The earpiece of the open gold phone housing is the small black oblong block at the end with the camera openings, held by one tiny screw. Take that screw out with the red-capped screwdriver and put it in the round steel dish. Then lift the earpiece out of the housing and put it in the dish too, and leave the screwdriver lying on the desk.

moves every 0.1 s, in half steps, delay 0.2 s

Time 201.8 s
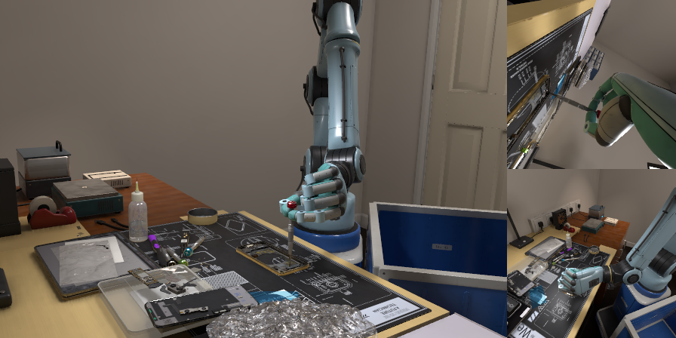C512 R515564452414514451549494413000t522545627i523564629m508553575r488551567l474549561e552462566

R498504504500454500500
R499504501503452500500
R497504503501452499500
R497504503500452500500
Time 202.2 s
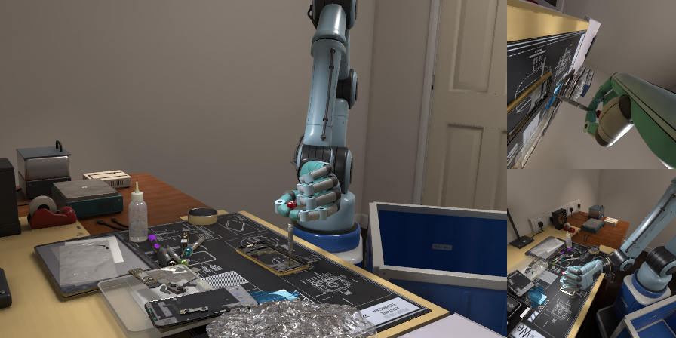C512 R516564451430514430570494429000t522545627i523564629m508553575r488551567l474549561e552463570

R497504503500454500500
R497504503500454500500
R496504501501454499500
R496504501501452499500
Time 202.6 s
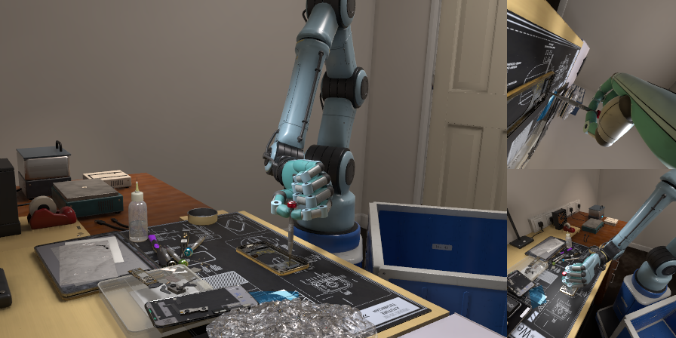C512 R516564451453514413587494452000t522545627i523564629m508553575r488551567l474549561e548462566

R496504501500452500500
R497504500500452500500
R497504500500454500500
R497504500500454500500
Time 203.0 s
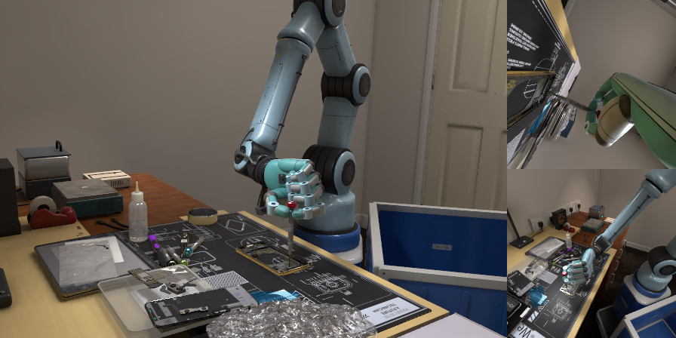C512 R517564451479515403597494478000t522545627i523564629m508553575r488551567l474549561e539463558

R497502500500454500500
R497502500500452500500
R497504500500452500500
R497504500500452500500
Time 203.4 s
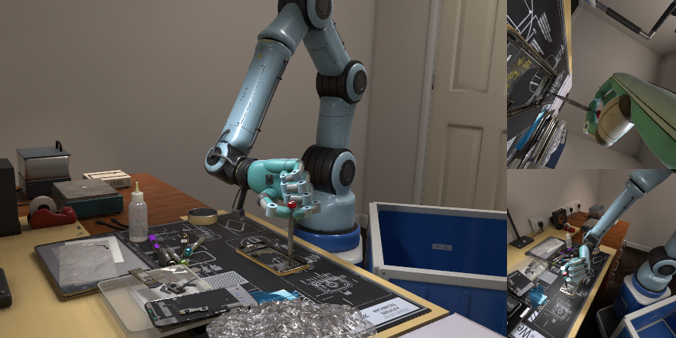C512 R518564451505515401600494505000t522545627i523564629m508553575r488551567l474549561e530466551

R497502500500454500500
R496502498500454500500
R497502497500454500500
R499504499500452500500
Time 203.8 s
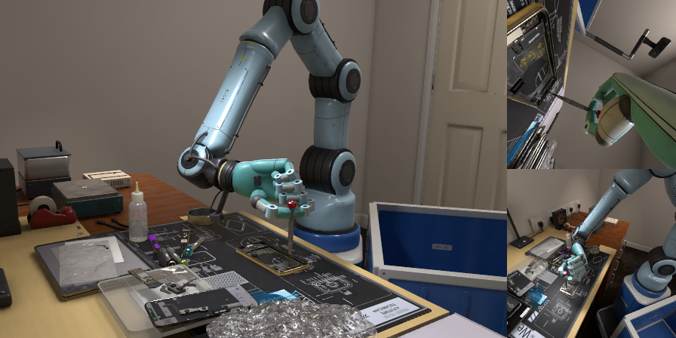C512 R519564451533515407594495532000t522545627i523564629m508553575r488551567l474549561e521469543

R499502499500456500500
R497504500500468500500
hold
hold
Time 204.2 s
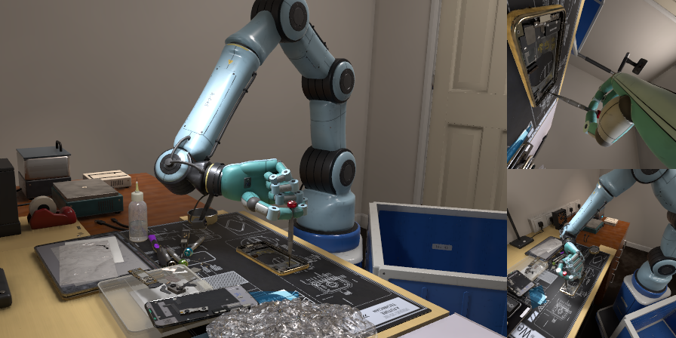C512 R520564452557515419582495557000t522545627i523564629m508553575r488551567l474549561e514474534

hold
hold
R501496499
R501492499500502500500
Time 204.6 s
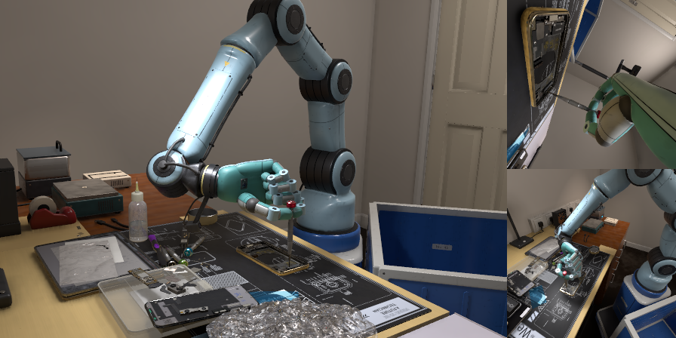C512 R520564452562515423578495562000t521545627i523564629m508553575r488551567l474549561e512475531

R501492499500512500500
R501494499500524500500
R501496501499540499500
R503498503499554499500
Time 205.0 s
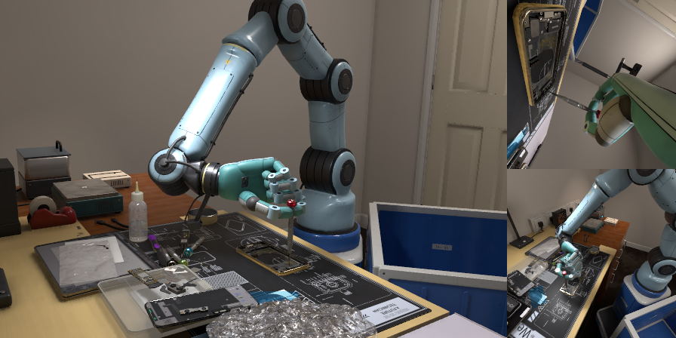C512 R520563451560515421580495560000t522545627i523564629m508553575r488551567l474549561e513475532

R503498503500568500500
R503498503500578500500
R504498502500588500500
R504500502500594500500
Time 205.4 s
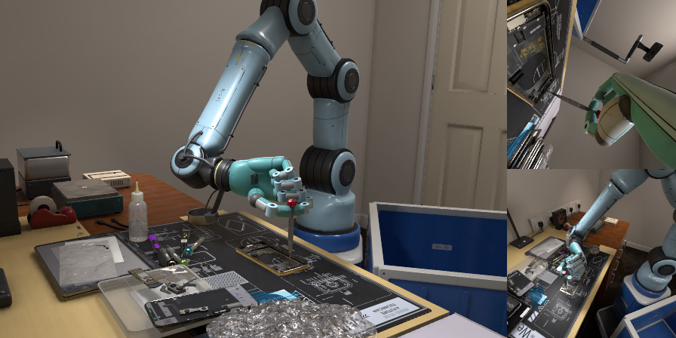C512 R519563450531514406595494530000t522545627i523564629m508553575r488551567l474549561e520470542

R504502502501590501500
R504502504501582501500
R503500503501576501500
R503500506500568500500e571504576
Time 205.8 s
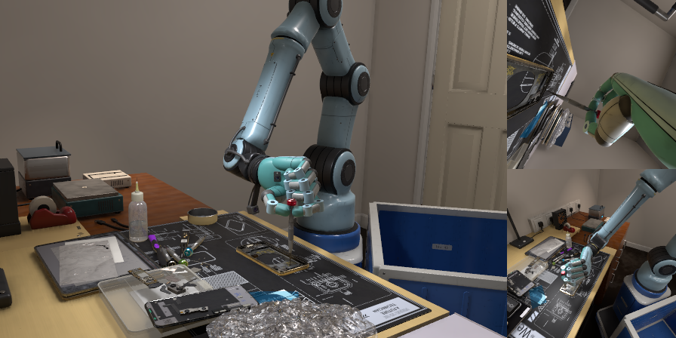C512 R517563450478514403597494477000t522545627i523564629m508553575r488551567l474549561e538463557

R503500503500562500500
R503502503500556500500
R504500502500554500500
R504500502500552500500
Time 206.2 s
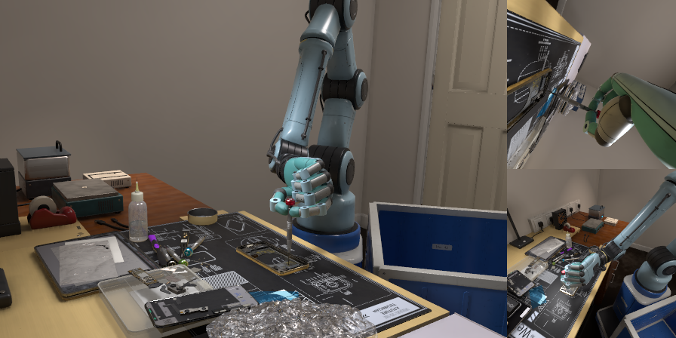C512 R515563451442514420581494441000t522545627i523564629m508553575r488551567l474549561e550463570

R506500500500552500500
R504500499500552500500
R504500499500554500500e501488442
R504500496501558501500e509484415
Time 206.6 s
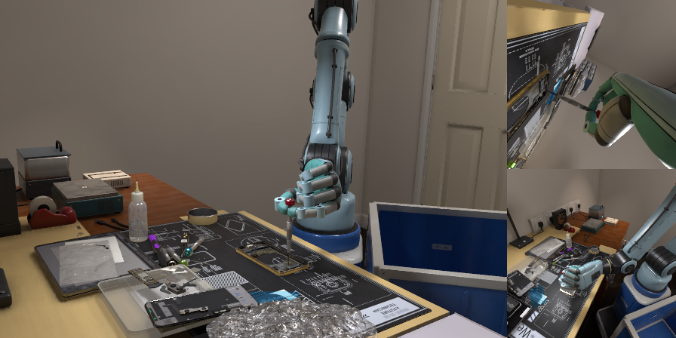C512 R515563452420514441558494419000t522545627i523564629m508553575r488551567l474549561e553465574

R503500494501564501500
R503500494501570501500
R501500499500578500500
R504500496501582501500
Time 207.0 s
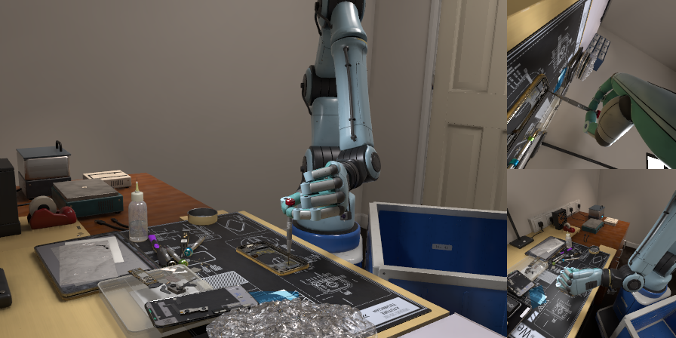C512 R514563453405515472527494404000t522545627i523564629m508553575r488551567l474549561e554463562

R504502496501580501500
R507504496501572501500
R506504497501560501500
R504502496501546501500
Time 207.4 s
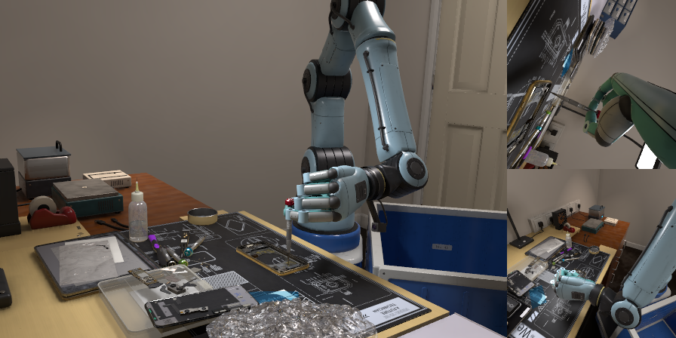C512 R514563454403515518481494402000t522545627i523564629m508553575r488551567l474549561e560465542

R503500497501528501500
R500500500500514500500
hold
hold
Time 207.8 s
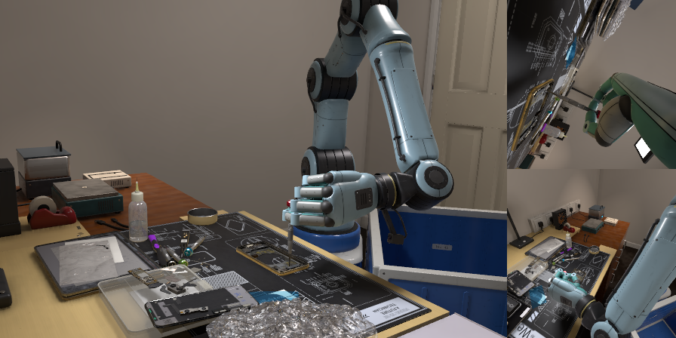C512 R515564455410514542457495410000t522545627i523564629m508553575r488551567l474549561e563470528

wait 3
R500502500
hold
R501502499
hold
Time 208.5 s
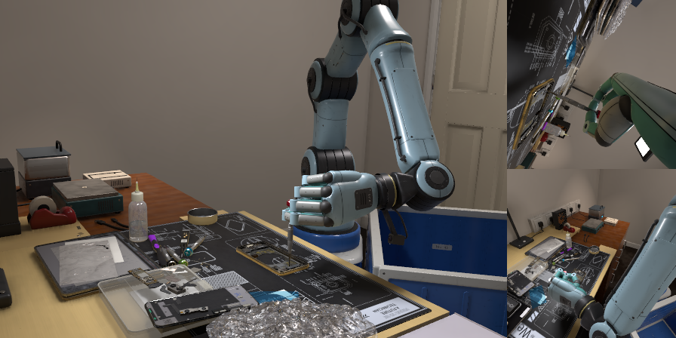C512 R515564455411515543456495410000t522545627i523564629m508553575r488551567l474549561e563470528

hold
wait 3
R500500503
hold
hold
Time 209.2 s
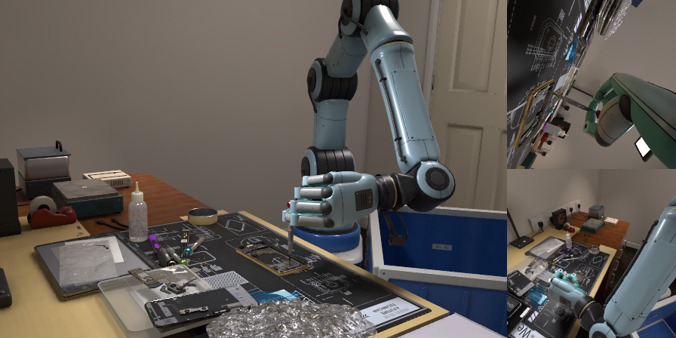C512 R515564455411515543456495410000t522545627i523564629m508553575r488551567l474549561e564470527

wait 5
R501502499
R501504499
hold
hold
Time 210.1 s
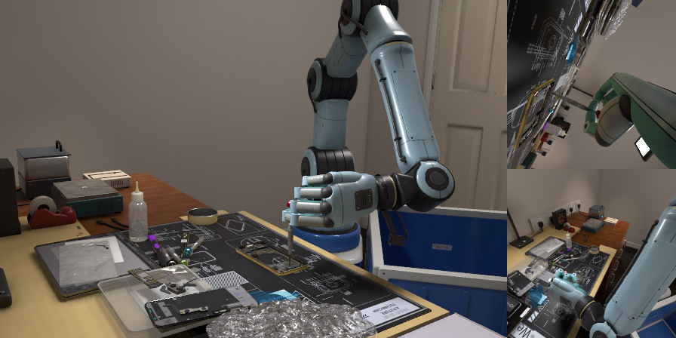C512 R515564456411515543456495410000t522545627i523564629m508553575r488551567l474549561e564470528

R499502501
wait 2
R500502500501492501500
R501502501501484501500
R501502501501470501500
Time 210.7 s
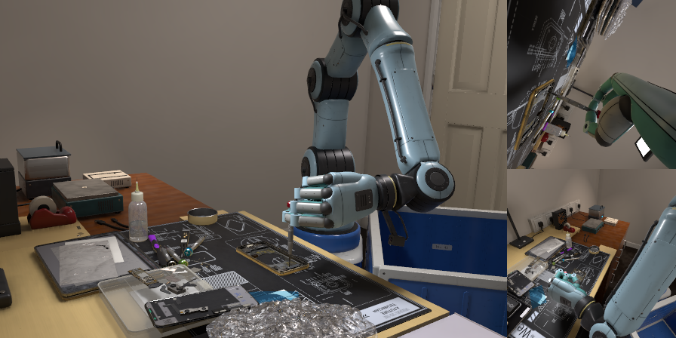C512 R515564455411515543456494410000t522545627i523564629m508553575r488551567l474549561e564470527

R500504506500462500500
R500504506500454500500
R500502506500452500500
R500502503501450501500
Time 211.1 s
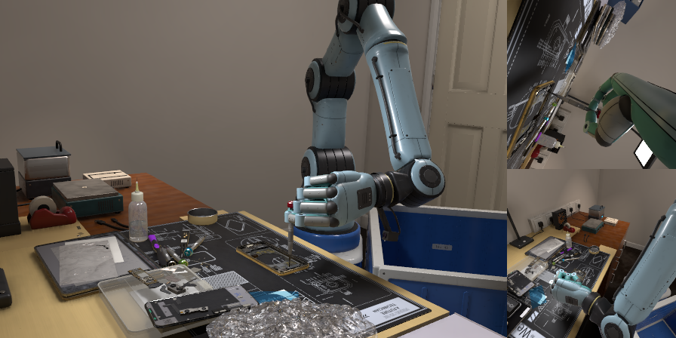C512 R515564455405514527472494404000t522545627i523564629m508553575r488551567l474549561e563468533

R499502501503450500500
R499504501501450499500
R498502504501452499500
R500502506500452500500
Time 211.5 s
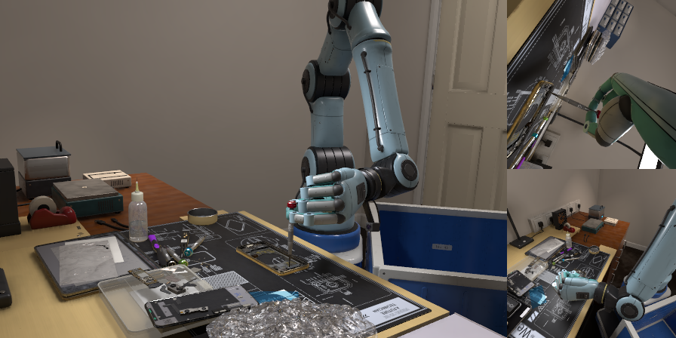C512 R514564454401514498501495400000t522545627i523564629m508553575r488551567l474549561e559465545

R498502504500450500500
R498504504500450500500
R498504504500450500500e483504570
R498504504500452500500
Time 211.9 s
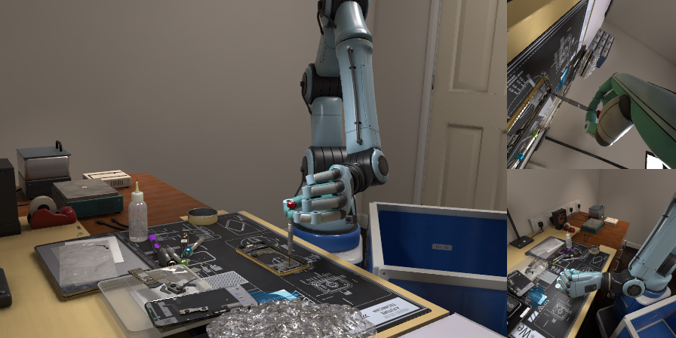C512 R515564453406514470530495405000t522545627i523564629m508553575r488551567l474549561e555463557

R498502504500450500500
R498502504500450500500
R497502506500450500500
R498502504500452500500
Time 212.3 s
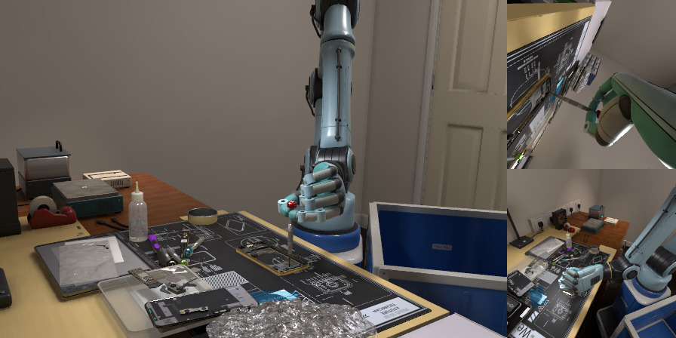C512 R515564452418513444556495417000t522545627i523564629m508553575r488551567l474549561e552463568

R497502503501452499500
R497504503501450499500
R497502503500450500500
R496502501500450500500
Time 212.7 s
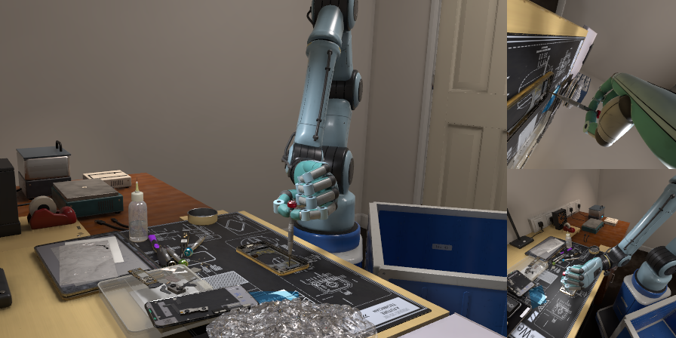C512 R516564451438514423577495437000t522545627i523564629m508553575r488551567l474549561e552464571

R496502501500450500500
R494502500501450499500
R496502501500450500500
R497502500500452500500
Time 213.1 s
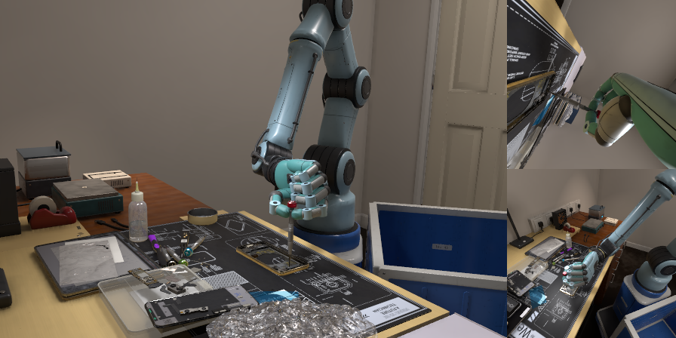C512 R517564451463514408593495462000t522545627i523564629m508553575r488551567l474549561e546463565

R497502500500452500500
R497502500500450500500
R496502498500450500500
R494502500500450500500
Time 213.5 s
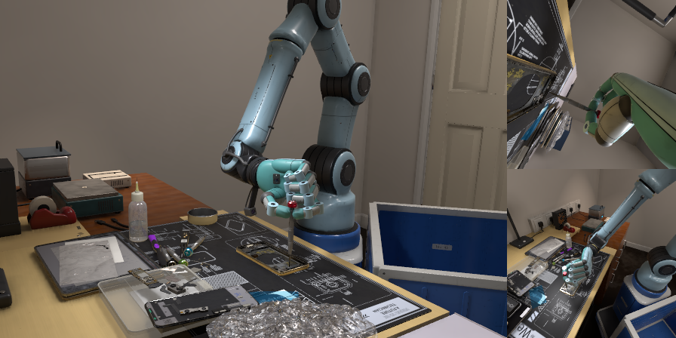C512 R518564451491514401599495490000t522545627i523564629m508553575r488551567l474549561e537464557

R494502500500452500500
R497502500500450500500
R499502499500450500500t503513495
R497502497500450500500
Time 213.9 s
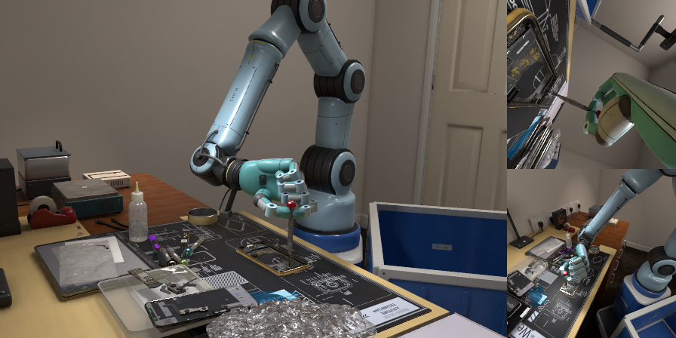C512 R518564451520514403598496520000t522545627i523564629m508553575r488551567l474549561e526467548

R494502497500450497500
R494502497500452497500
R497502497501454499500
R499502499500468500500
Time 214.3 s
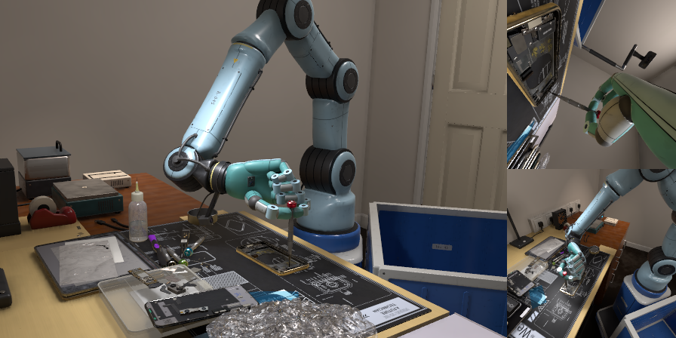C512 R519564452548514413588495547000t522545628i523564629m508553575r488551567l474549561e518472539

hold
hold
hold
hold
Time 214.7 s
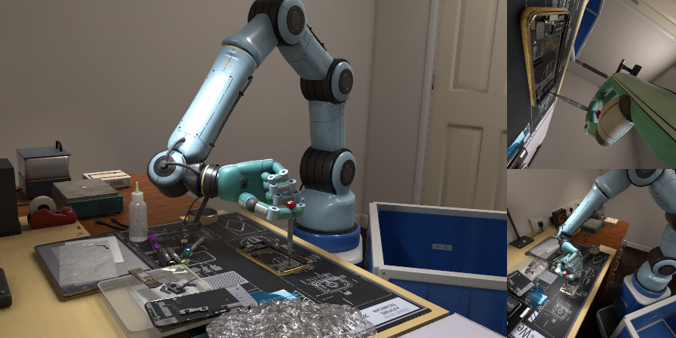C512 R520564452562515423578495562000t521545628i523564629m508553575r488551567l474549561e513476532

R501496499
R501490499
R500490500499510499500
R499494501499524499500
R501498501500542500500
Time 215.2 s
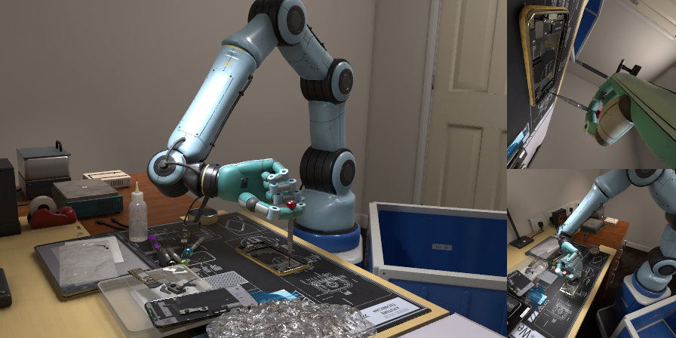C512 R520564452562514423578495562000t522545628i523564629m508553575r488551567l474549561e513476532

R504498502499554501500
R504498502500568500500
R504498502500578500500
R504498502500588500500
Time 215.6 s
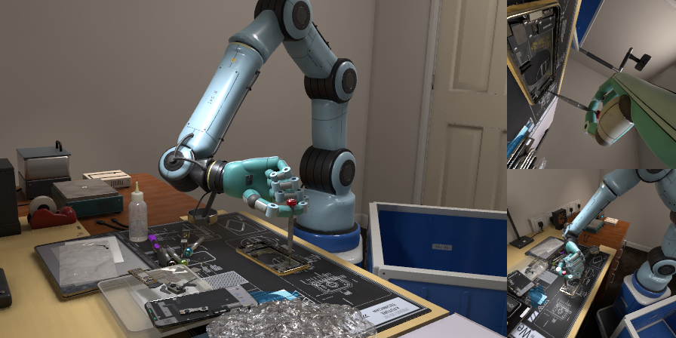C512 R519563451545514412589495545000t522545628i523564629m508553575r488551567l474549561e518472539

R504500502500592500500
R504500502501590501500
R503502503501582501500
R503500503501576501500t503514493
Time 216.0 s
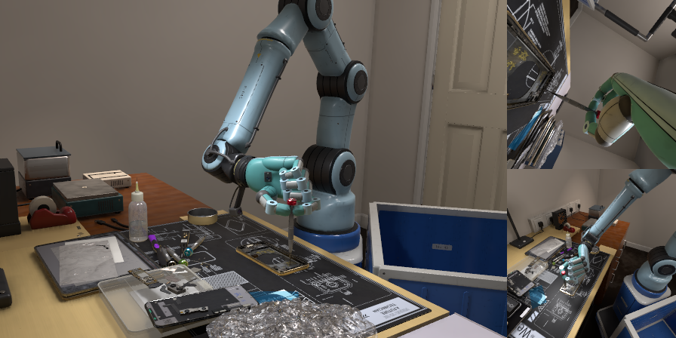C512 R518563450498513401600495497000t522545628i523564629m508553575r488551567l474549561e533465554

R503502506500568500500
R504500504500560500500
R504500504500556500500
R503500500500554500500
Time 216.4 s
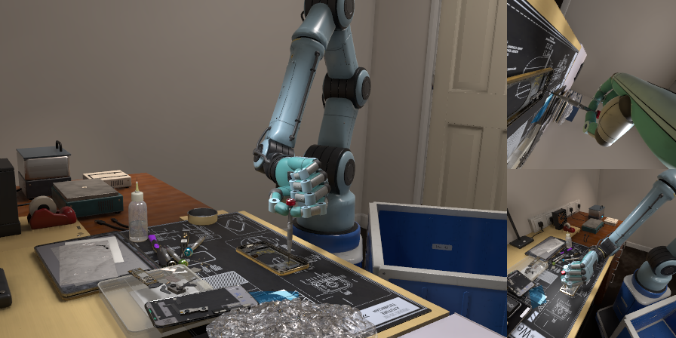C512 R516563450453513413588495452000t522545628i523564629m508553575r488551567l474549561e549463567

R503500500501554499500
R503502497501552499500
R504498499500552500500
R504500499500552500500e500490448
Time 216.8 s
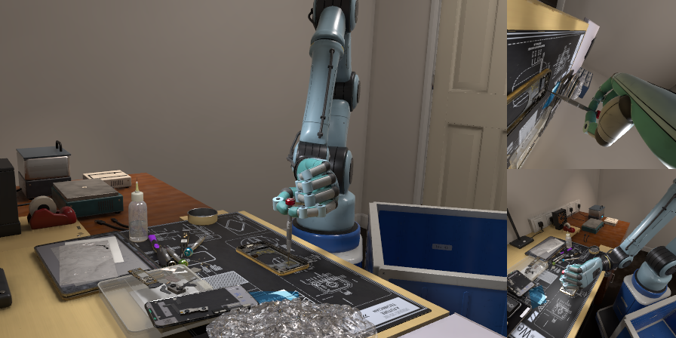C512 R515563451427514433568495426000t522545628i523564629m508553575r488551567l474549561e553464574

R504500499500558500500e507488422
R504500496501564501500
R503500494501570501500
R503500494501576501500
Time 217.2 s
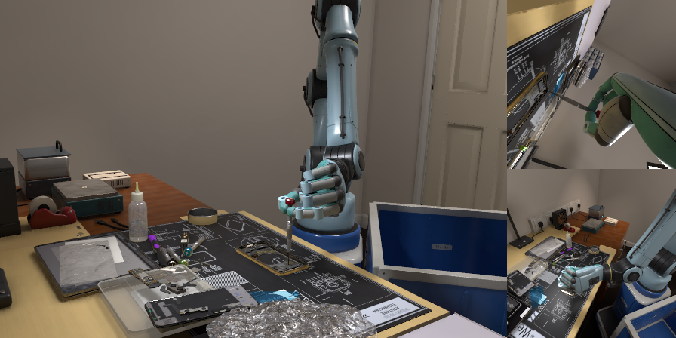C512 R514563452410514458542495409000t522545628i523564629m508553575r488551567l474549561e553463567

R504500496501582501500
R506502497501580501500
R506504497501572501500
R503506497501560501500
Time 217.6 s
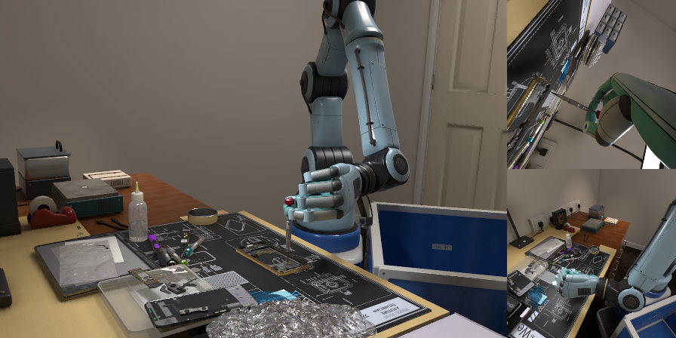C512 R514563454401514500499495400000t522545628i523564629m508553575r488551567l474549561e558464548

R503506497501546501500
R501504499500530500500
hold
hold
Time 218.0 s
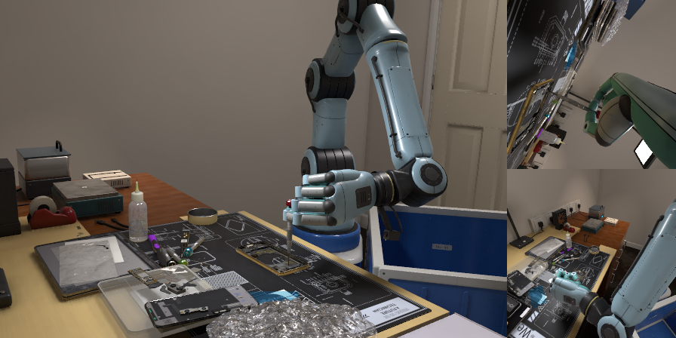C512 R514564455408514537462496407000t522545628i523564629m508553575r488551567l474549561e563469531

hold
hold
hold
hold
hold
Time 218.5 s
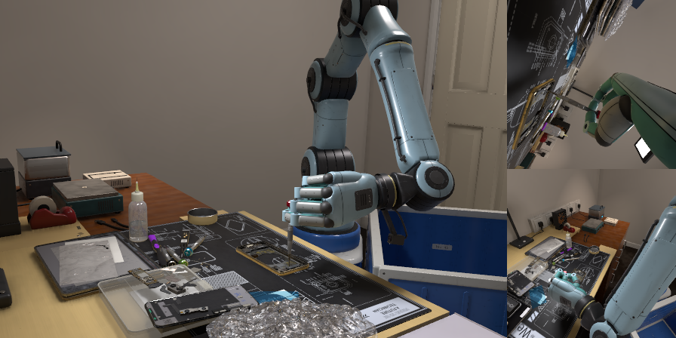C512 R515564455411514542457496410000t522545628i523564629m508553575r488551567l474549561e563470528

R501500501
hold
Ri502486491
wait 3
R501498499501500499500
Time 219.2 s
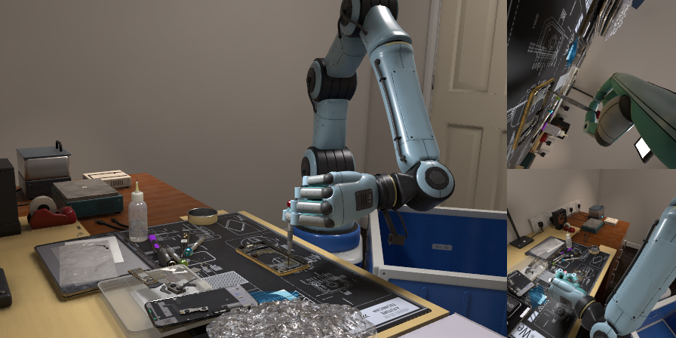C512 R515564455411514542457496410000t522545628i523564629m508553575r488551567l474549561e563470528

R500498497503500497500
R500498497504500496500
R499500499504500496500
hold
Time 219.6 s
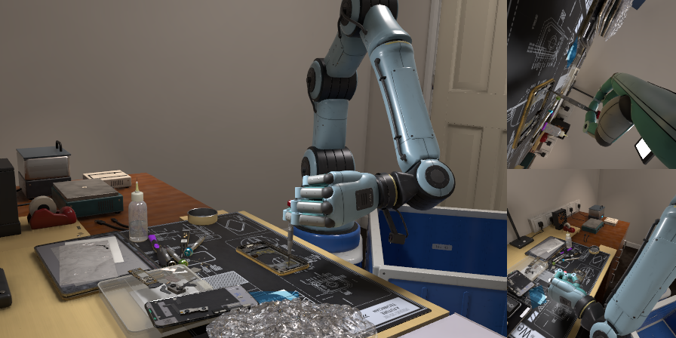C512 R515564455411515543457497410000t522545628i523564629m508553575r488551567l474549561e563470528

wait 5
R501500501
hold
hold
hold
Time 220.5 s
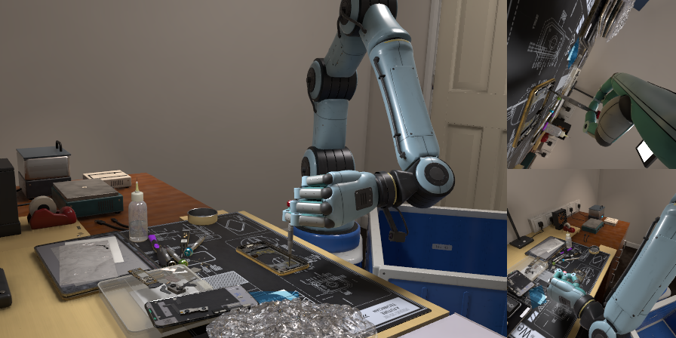C512 R515564455411515543457499410000t522545628i523564629m508553575r488551567l474549561e563470529

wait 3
R500502503
hold
R501504501
R500504500t502514492
hold
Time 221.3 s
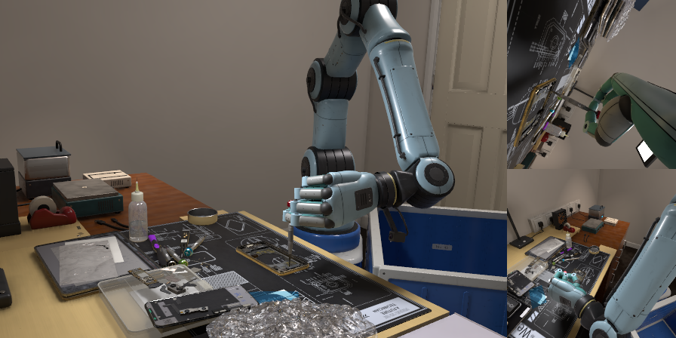C512 R515564456411515543457499410000t522545628i523564629m508553575r488551567l474549561e563470529

hold
R500502500
hold
hold
R500502500500492500500
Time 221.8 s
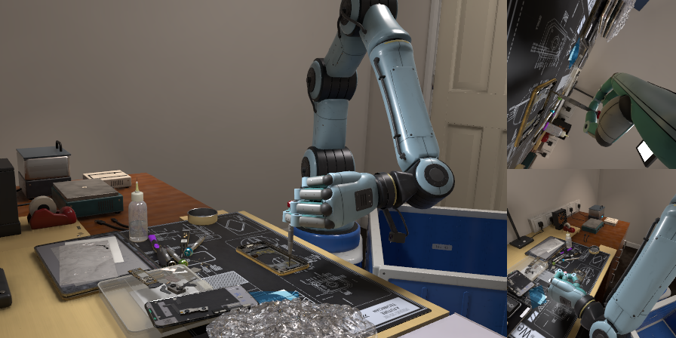C512 R515564455411516543457499410000t522545627i523564629m508553575r488551567l474549561e563470529

R501502501501484501500
R501504501503470500500
R500504503503462500500
R500504503501454499500
R500502503501452499500
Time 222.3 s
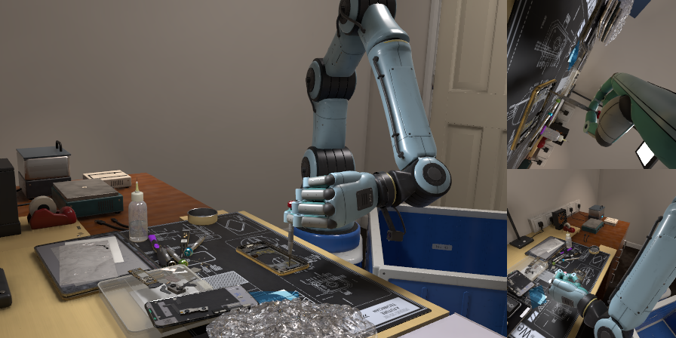C512 R515564455408515535464499407000t521545627i523564629m508553575r488551567l474549561e563469532

R500502503501450499500
R498502504501450499500
R500504506500450500500
R500502506500452500500
